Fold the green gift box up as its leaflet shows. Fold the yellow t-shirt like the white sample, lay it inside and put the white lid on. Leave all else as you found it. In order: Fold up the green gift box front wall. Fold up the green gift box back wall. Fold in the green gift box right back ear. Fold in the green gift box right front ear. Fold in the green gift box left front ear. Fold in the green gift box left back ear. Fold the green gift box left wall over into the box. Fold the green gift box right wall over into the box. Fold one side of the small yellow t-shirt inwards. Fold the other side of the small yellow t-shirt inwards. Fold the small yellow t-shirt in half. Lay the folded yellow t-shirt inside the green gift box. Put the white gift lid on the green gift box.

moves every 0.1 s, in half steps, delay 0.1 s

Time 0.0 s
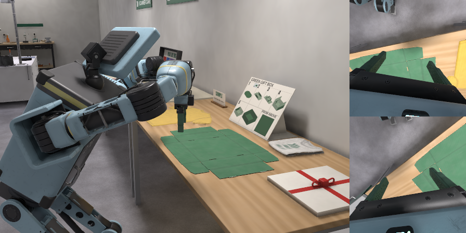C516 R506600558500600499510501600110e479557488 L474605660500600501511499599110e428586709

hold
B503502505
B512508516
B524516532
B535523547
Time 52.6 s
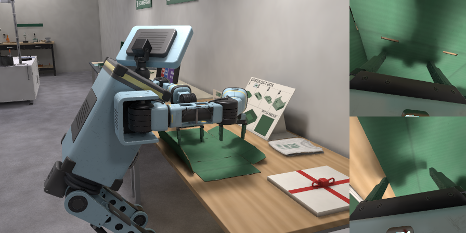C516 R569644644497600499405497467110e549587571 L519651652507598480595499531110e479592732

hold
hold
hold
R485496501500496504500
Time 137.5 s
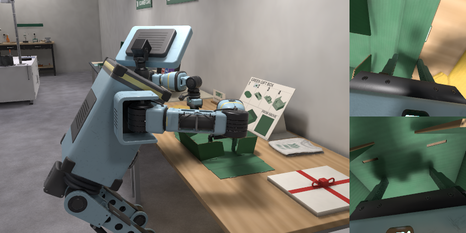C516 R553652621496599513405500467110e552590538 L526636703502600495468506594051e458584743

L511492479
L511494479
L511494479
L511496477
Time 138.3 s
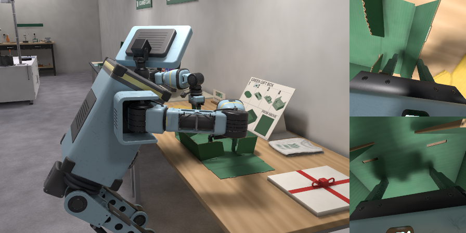C516 R553652621496599513405500467110e552590538 L528631696502600495468505594051e462583741

L512516476
L508520486
R500532500
hold
L506520493
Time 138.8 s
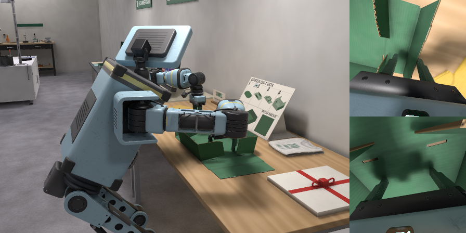C516 R553652621496599513405500467110e552590538 L529630693502600495468505594051e465582740

L508510486e502500499
L511500477e511490494
L513488472e514492493
L515478471e521490488
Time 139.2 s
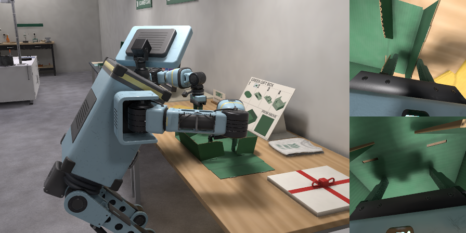C516 R553652621496599513405500467110e552590538 L530629690502600494468506595050e467581739

L515472471
L515472467
L517476460
L520476456
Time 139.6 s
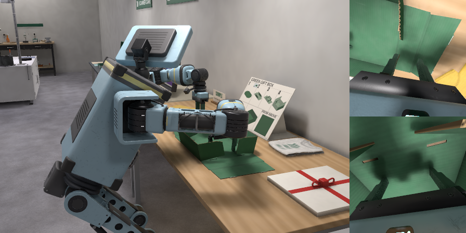C516 R553652621496599513405500467110e552590538 L533623681502600493468507594050e474578735

L521480452
L521486447
L522492445
L522498449e538486469
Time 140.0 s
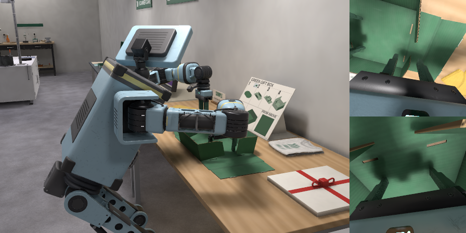C516 R553652621496599513405500467110e552590538 L536619671502600493468507594050e480576730

L514500469
L507502491
hold
hold
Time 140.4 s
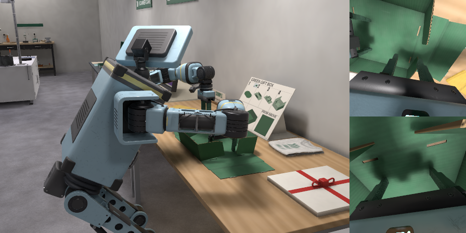C516 R553652621496599513405500467110e552590538 L538619665502600493468507594050e485574726

hold
hold
L498504518500500500540
L490508538500500500540
L484510555501500502540
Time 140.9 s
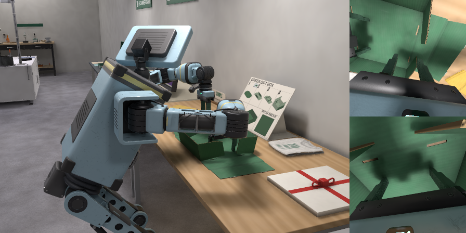C516 R553652621496599513405500467110e552590538 L538619668503600493468507594058e484574727

L480512567501500502540
L478512572503500501530
L478512572
L478512572
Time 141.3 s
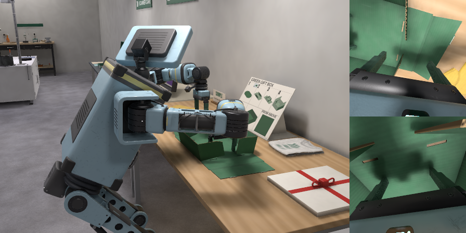C516 R553652621496599513405500467110e552590538 L532621684502600494468506595110e472578736

L478514572e447502528
L478514572
L478512572503500501500
L478512572
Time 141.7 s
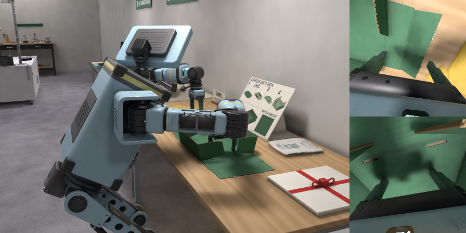C516 R553652621496599513405500467110e552590538 L527624698502600494468506595110e462579741

L480512573
L478512574
L478514572503500501500
L479516570
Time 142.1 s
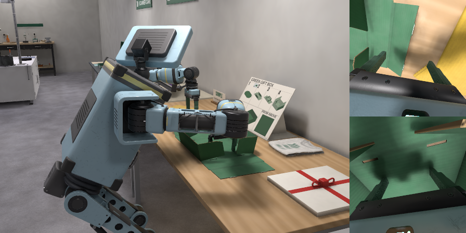C516 R553652621496599513405500467110e552590538 L522626714502600495468505595110e451581745

L481520565
L485532552
L492544535e478506504
L498554518
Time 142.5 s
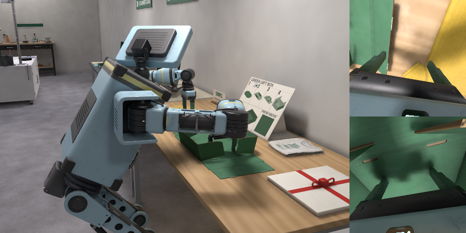C516 R553652621496599513405500467110e552590538 L518631727501600496468504595110e443583747

L502556506
L502550499
L502536499
L503520501
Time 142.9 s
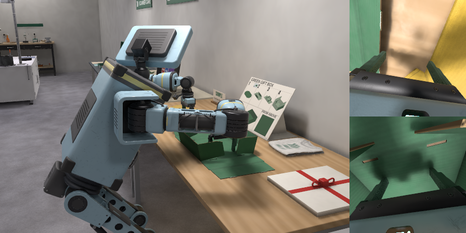C516 R553652621496599513405500467110e552590538 L517642728501600496468504595110e442586747

L503508501
hold
hold
L507500491
L509494479
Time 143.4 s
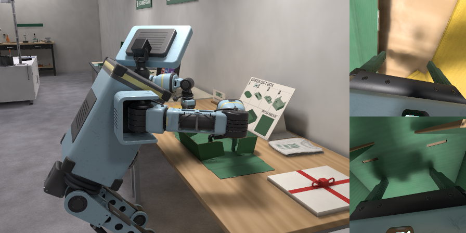C516 R553652621496599513405500467110e552590538 L517644728501600496468504595110e442587747

L512482474
L514470469
L516464462
L518462457
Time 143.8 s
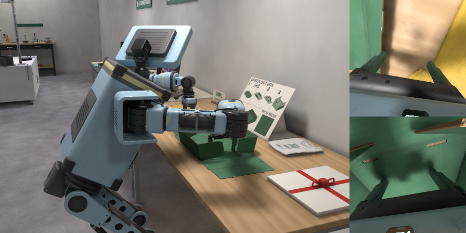C516 R553652621496599513405500467110e552590538 L519638722501600496468504595109e446585747

L517464455
L519464454e533482492
L519466454e536476489
L519468454
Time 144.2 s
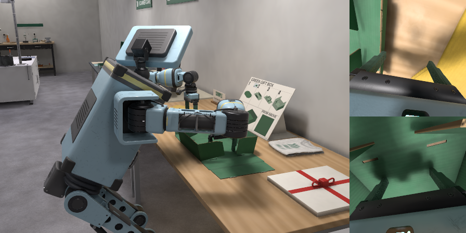C516 R553652621496599513405500467110e552590538 L522631714501600496468504595110e451583745

R500530500 L521472452
L521474452
R500532500 L522474449
L523480447
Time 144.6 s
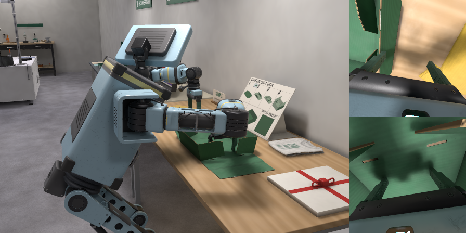C516 R553652621496599513405500467110e552590538 L525624703501600497468503595110e458579743

R500530500 L524486444
L523492447
L516498468e527488486
L507502491
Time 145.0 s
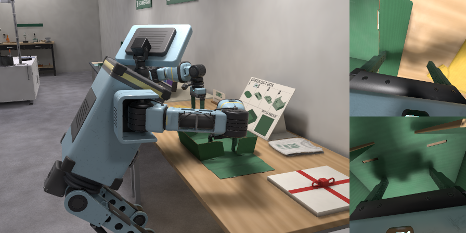C516 R553652621496599513405500467110e552590538 L530620691501600497468504595110e468577738

hold
hold
hold
L511502479
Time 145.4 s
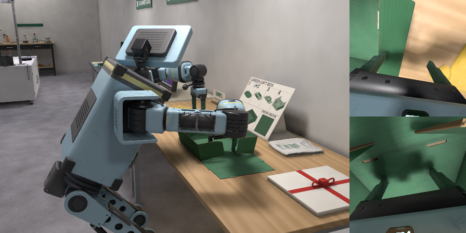C516 R553652621496599513405500467110e552590538 L530619690501600496468504595110e468576738

L518502457
L523508447
L522514449
L519520454
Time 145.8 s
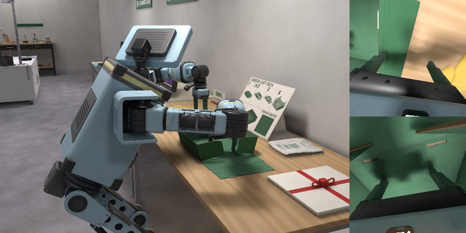C516 R553652621496599513405500467110e552590538 L533620682501600496468504595110e474576734

L519526459
L517530464
L515532471
L512528481503500501500
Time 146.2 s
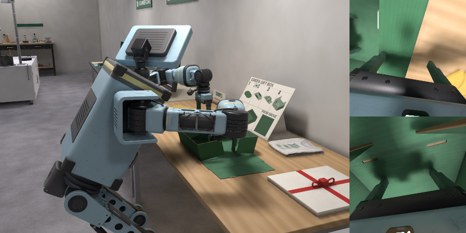C516 R553652621496599513405500467110e552590538 L536625671502600496468505595110e483579729

L508524488e513498489
L505516496e505498496
hold
hold
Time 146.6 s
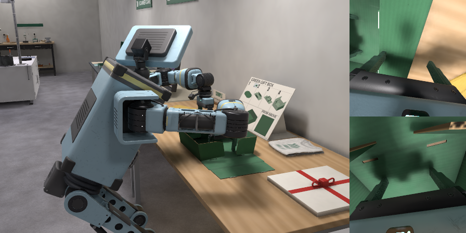C516 R553652621496599513405500467110e552590538 L537628668502600496468504595110e484579727

hold
hold
L503510501
L504516499503500503494
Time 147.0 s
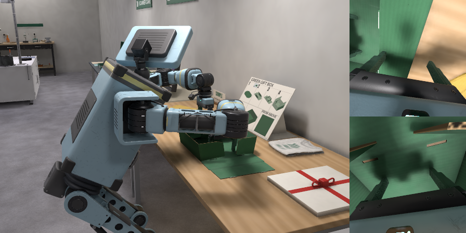C516 R553652621496599513405500467110e552590538 L537628668502600496468504595110e484579727

L506520498
L505524496505500502494
L504526494505500502494
L506526493
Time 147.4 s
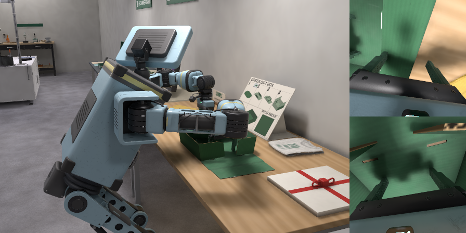C516 R553652621496599513405500467110e552590538 L538631667501600498468502595103e486580726

L504528494503500501494
L504530494
L503532497503500501494
L503534501
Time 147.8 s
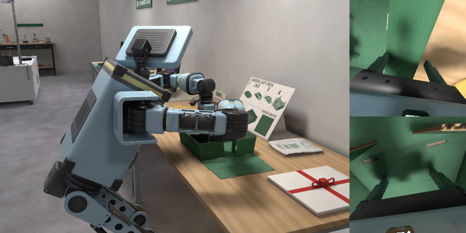C516 R553652621496599513405500467110e552590538 L538635665501600499468501595092e487582725

L498536507503500503494
L498540511504500505500
L495542517507500506494
R500532500 L494544519507500506500
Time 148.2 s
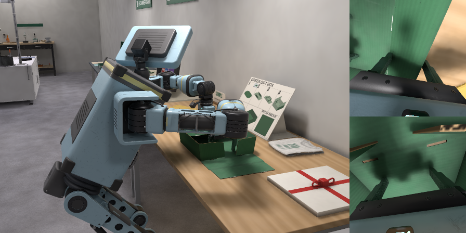C516 R553652621496599513405500467110e552590538 L539638665502600497468504595080e487584725

L493546522508500505494
L492546524
L491546529512498508494
L490544529
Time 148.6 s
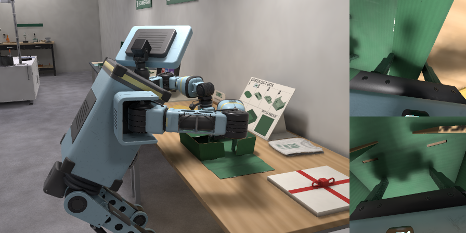C516 R553652621496599513405500467110e552590538 L539640665504600495469506595072e486585726

R504502505500500500500 L503502503500500500494
hold
L504502500504500500494
hold
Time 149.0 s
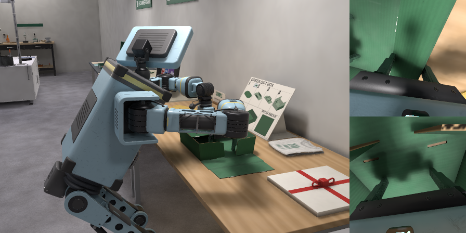C516 R554652623495599513406499467109e552590539 L539640665504600491469509594064e485586727

L500500500504500500494
hold
L500500500501500502494
R499490498498500501500 L500500500
